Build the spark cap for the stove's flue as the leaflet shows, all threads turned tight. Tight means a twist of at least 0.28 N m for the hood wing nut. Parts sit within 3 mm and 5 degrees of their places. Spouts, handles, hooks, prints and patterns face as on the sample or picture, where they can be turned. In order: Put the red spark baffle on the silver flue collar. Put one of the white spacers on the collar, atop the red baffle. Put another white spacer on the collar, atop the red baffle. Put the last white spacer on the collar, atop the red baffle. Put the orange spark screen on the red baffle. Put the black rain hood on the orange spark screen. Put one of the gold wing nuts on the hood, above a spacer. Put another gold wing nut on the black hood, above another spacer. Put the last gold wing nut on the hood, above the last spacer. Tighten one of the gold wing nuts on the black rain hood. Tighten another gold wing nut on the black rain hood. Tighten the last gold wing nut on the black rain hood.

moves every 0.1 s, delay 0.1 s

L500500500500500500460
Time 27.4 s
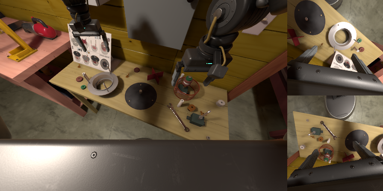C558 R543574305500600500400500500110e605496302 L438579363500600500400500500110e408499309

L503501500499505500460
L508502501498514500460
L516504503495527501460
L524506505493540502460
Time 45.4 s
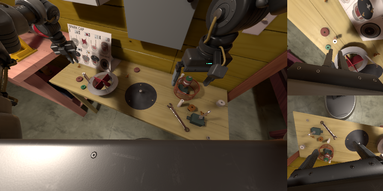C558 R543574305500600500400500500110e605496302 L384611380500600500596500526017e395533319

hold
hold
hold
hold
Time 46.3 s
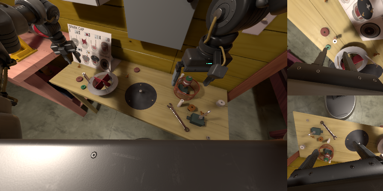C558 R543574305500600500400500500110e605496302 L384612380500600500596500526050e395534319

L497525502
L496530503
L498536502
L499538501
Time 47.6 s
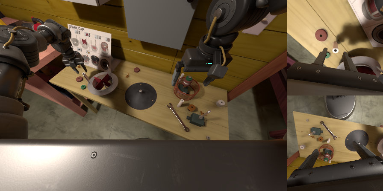C558 R543574305500600500400500500110e605496302 L383636381500600500596500526050e396551322

L500520501
L500515500
L500510499
hold
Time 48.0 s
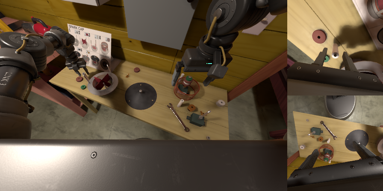C558 R543574305500600500400500500110e605496302 L383643381500600500596500526050e398555322

hold
hold
L501500500500500500467
hold
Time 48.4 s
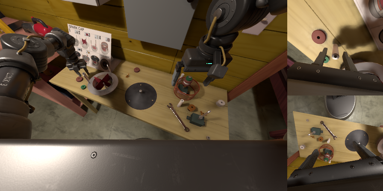C558 R543574305500600500400500500110e605496302 L383643381500600500596500526046e398555322

L500500500
hold
hold
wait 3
L500492500
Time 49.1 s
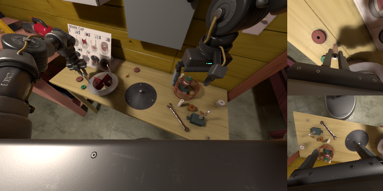C558 R543574305500600500400500500110e605496302 L383643381500600500596500526020e398555322

L500482500
L500467500
L501456499
L501447498
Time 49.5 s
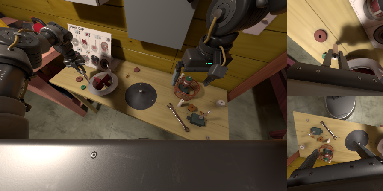C558 R543574305500600500400500500110e605496302 L383633381500600500596500526020e396548321

L502443497
L503443496
L505447495e502462494
L507456493e499466492
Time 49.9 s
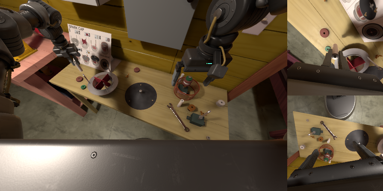C558 R543574305500600500400500500110e605496302 L384611380500600500596500526020e394533319

L509469490e494474491
L513482485e485478486
L518490479e477481481
L527492471e474479477
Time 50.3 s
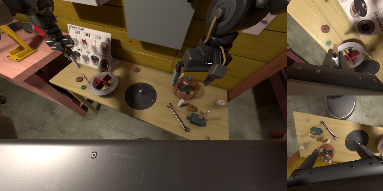C558 R543574305500600500400500500110e605496302 L389602374499600500596501526020e389523313

L532492465e476480476
L533493465e481484480
L528497470
L518504481
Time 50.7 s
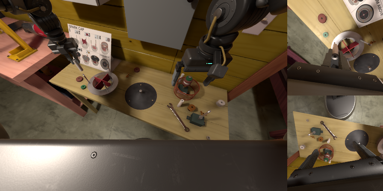C558 R543574305500600500400500500110e605496302 L401599362499600501596501526020e381517305

L510510490
L504509496499500499500
L501504499
L500501500
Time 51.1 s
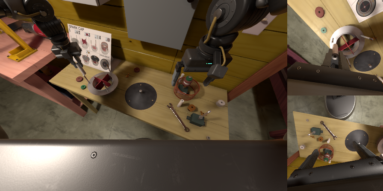C558 R543574305500600500400500500110e605496302 L404602359500600500596500526020e380519304

hold
hold
L500500500
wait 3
L499499500
L497500500
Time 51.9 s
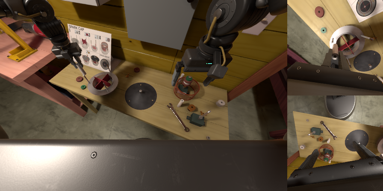C558 R543574305500600500400500500110e605496302 L404603359500600500596500526020e379519305

L495500501
L494500501
L494500501
L494501500
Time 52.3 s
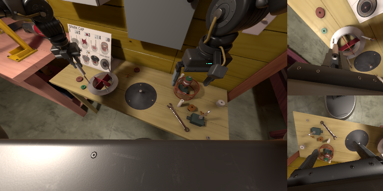C558 R543574305500600500400500500110e605496302 L402603359500600500596500526020e379519304

L494502500
L496503500
L498504500
L499505500
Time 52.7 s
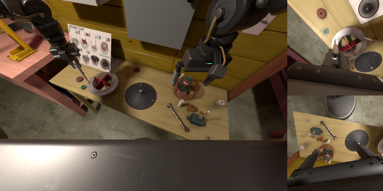C558 R543574305500600500400500500110e605496302 L400604360500600500596500526020e378520304

L500506500
L500506500
L500506500
L500506500
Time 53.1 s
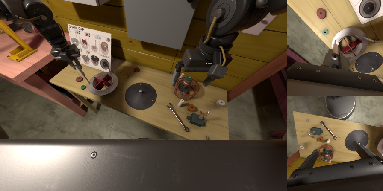C558 R543574305500600500400500500110e605496302 L400606360500600500596500526020e378521304

L500505500
L500505500
L500504499
hold
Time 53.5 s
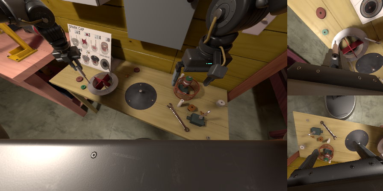C558 R543574305500600500400500500110e605496302 L400608360500600500596500526020e378523305

hold
hold
L500506500
L500513500
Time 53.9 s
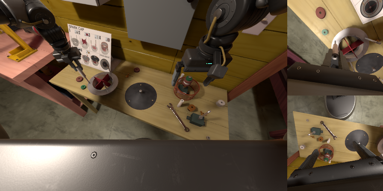C558 R543574305500600500400500500110e605496302 L400609360500600500596500526020e377523305

L500521500
L500525500
L500529500
L500528500
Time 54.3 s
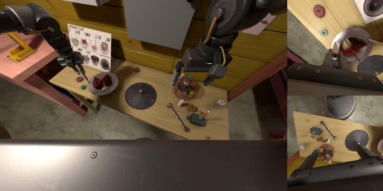C558 R543574305500600500400500500110e605496302 L400619360500600500596500526020e377529307

L500523499
L500517499
L500511499
L500507500500500500512
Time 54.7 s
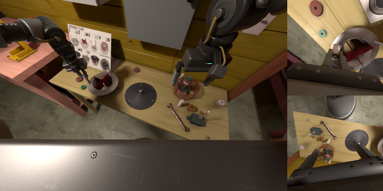C558 R543574305500600500400500500110e605496302 L400627360500600500596500526020e377533308

hold
hold
hold
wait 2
L500492500e501493499
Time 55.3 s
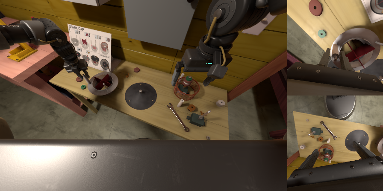C558 R543574305500600500400500500110e605496302 L400628360500600500596500526032e377534308

L500483500e501486497
L500472500
L502465499500501500500
L507463498501503500500
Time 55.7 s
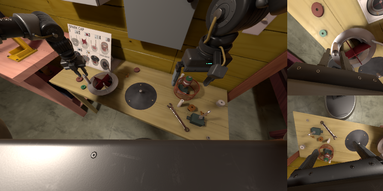C558 R543574305500600500400500500110e605496302 L400618360500600500597500526032e377528306

L515467497501505501500
L528478495502510501500
L541488493504514501500
L552499491505518500500
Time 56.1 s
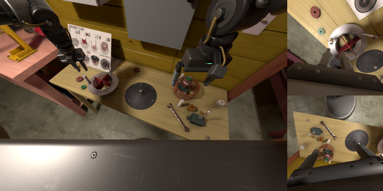C558 R543574305500600500400500500110e605496302 L410609358499600503599500514032e379521306

L559506490506520500500e517496511
L562511489506521500500
L563512488506521499500
L563511488505521498500
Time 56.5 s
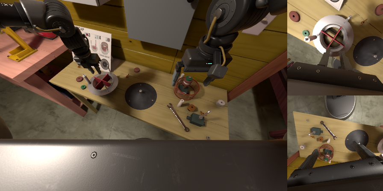C558 R543574305500600500400500500110e605496302 L433612354501599512599501486032e387521311

L562511489505521498500
L563511488505522498500e535503519
L563511488506521497500e537502517
L564511488505521497500e538506517
